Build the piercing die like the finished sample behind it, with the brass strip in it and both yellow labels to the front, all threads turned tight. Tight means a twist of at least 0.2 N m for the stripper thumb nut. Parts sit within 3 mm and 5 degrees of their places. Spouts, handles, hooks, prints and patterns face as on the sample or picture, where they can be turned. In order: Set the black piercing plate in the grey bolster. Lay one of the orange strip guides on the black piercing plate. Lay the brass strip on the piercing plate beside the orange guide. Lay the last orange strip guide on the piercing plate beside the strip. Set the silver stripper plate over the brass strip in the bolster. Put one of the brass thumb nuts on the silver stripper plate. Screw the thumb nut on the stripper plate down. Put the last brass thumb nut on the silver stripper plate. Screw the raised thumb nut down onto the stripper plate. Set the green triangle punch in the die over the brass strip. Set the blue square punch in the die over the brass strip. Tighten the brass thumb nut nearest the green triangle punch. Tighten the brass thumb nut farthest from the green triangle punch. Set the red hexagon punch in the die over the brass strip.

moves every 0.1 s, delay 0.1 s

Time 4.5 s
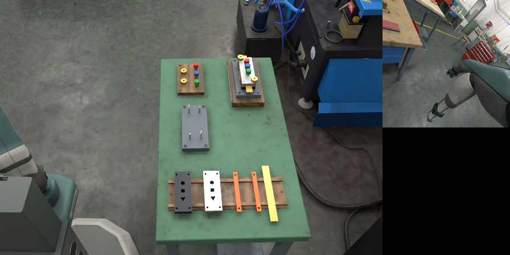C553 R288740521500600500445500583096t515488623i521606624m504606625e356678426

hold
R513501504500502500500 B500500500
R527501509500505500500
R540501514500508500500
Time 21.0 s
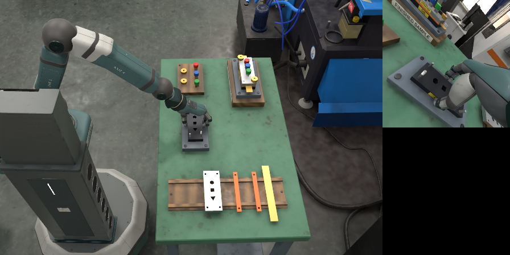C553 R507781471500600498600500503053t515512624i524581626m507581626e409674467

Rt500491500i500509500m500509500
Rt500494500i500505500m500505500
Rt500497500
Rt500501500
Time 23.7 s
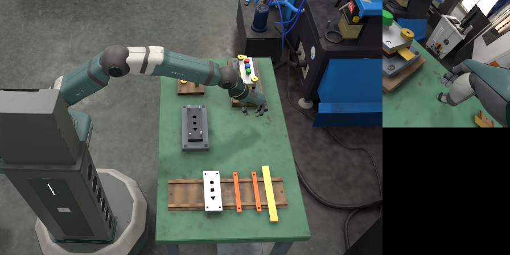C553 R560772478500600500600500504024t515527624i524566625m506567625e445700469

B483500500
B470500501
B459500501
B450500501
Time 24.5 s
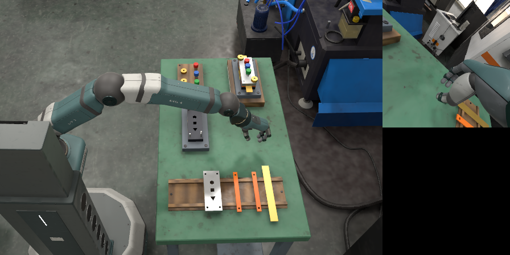C553 R559772441500600500600500504024t515527624i524566625m506567625e444700433

B434500501
B438500501
B445500501
B452500501
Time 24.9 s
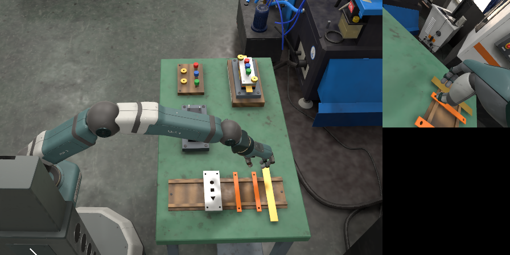C553 R559772418500600500600500505024t515527624i524566625m506567625e444700412

B463500500
B474500500
B487500500
R500500501
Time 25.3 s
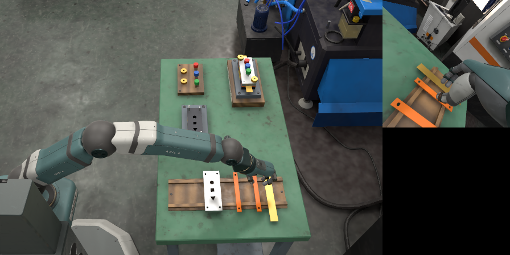C553 R559772404500600500600500505024t515527624i524566625m506567625e444700396

hold
hold
hold
hold
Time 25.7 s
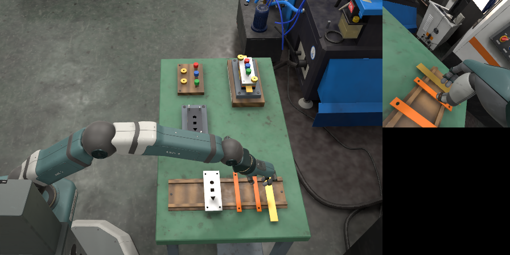C553 R559772404500600500600500505024t515527624i524566625m506567625e444700395

hold
R500510498500501500500
R500520496
R500524496500501500500
R499521497500501500500
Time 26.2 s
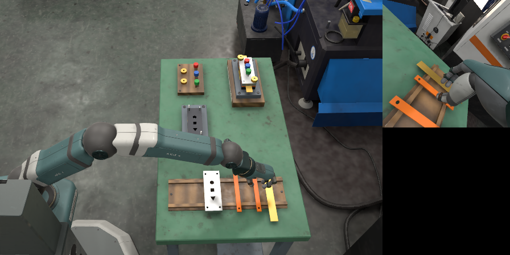C553 R559776403500600500600500504024t515527624i524566625m506567625e445701395

R499519498
R500516499
R500509500
R500503500
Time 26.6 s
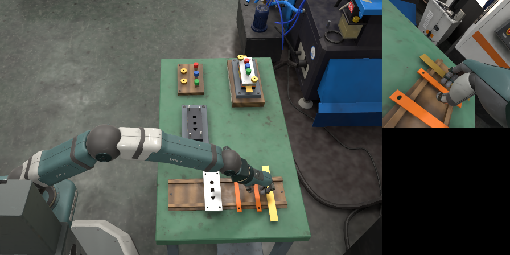C553 R559784402500600500600500503024t515527624i524566625m506567625e446703394

hold
Rt500504500i500496500m500495500
hold
Ri500496500m500495500
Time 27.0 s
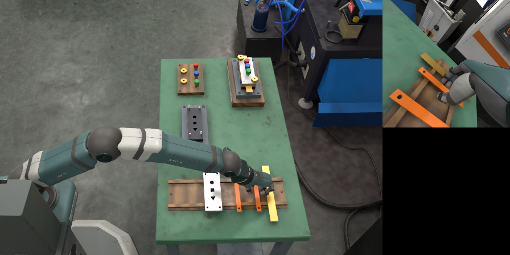C553 R559785402500600500600500503020t515529624i524564625m506565625e446704394

Rt500503500i500496500m500495500
Rt500503500i500496500m500495500
Ri500495500m500495500
Rt500498500i500497500m500500499
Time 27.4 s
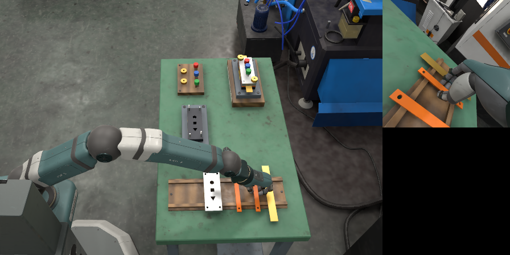C553 R559785402500600500600500503012t516532624i524559626m506559626e446704394

Rt500503499i500499499m500499499
Rt500506498m500498499
hold
Rt500505499i499499500
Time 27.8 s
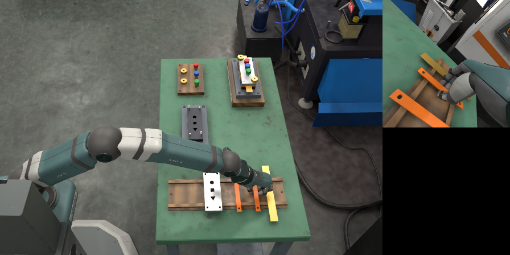C553 R559785402500600500600500503012t515532624i524559625m506559625e446704394

Ri499498500m500497499
hold
R500498500
R499487500
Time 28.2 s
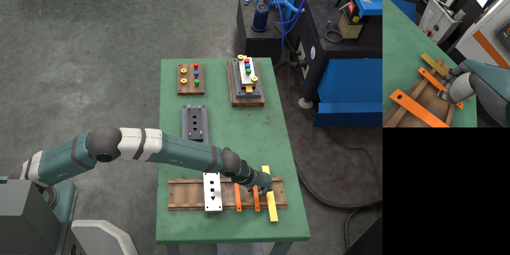C553 R559785402500600500600500503012t515532624i523559625m507559625e446704394

R495476500
R480474500
R463479499
R451485499
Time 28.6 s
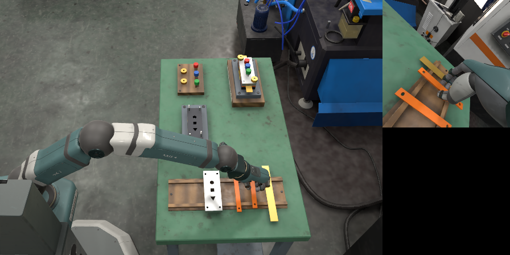C553 R553777402500600500600500503012t515532624i523559625m507559625e442698394

R447489498
R447492498
R447493498
R447493499
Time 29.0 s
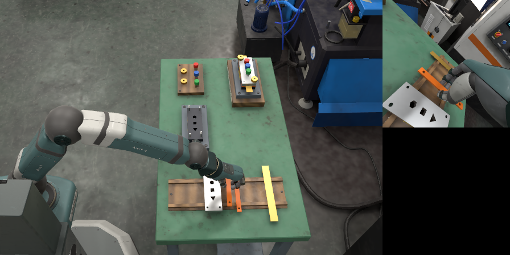C553 R532772401501600500600499503012t515532624i523559625m507559625e425683394

R447492499
R449492499
R453493499
R463495499
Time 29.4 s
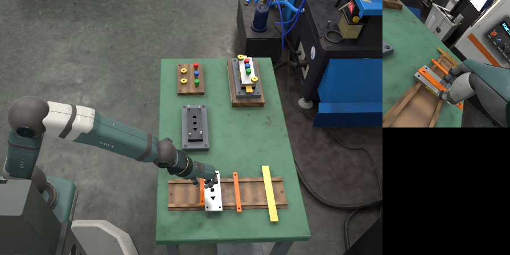C553 R510769401501600500600499503012t515532624i523559625m507559625e407674393

R474497499
R487498499
R496499500
hold
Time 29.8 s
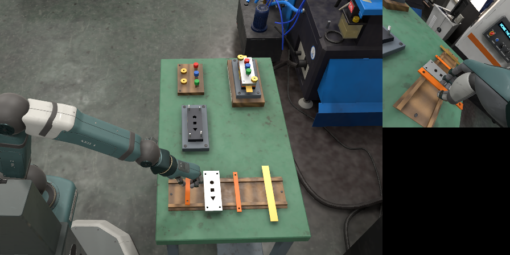C553 R501768400501600500600499503012t515532624i523559625m507559625e396671393

hold
B501500500
B507500500
B517500500
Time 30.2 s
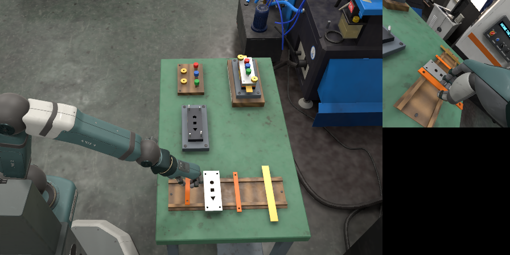C553 R501768401500600500600500503012t515532624i523559625m507559625e396671393

B530500500
B542500500
B553500500
B560500499
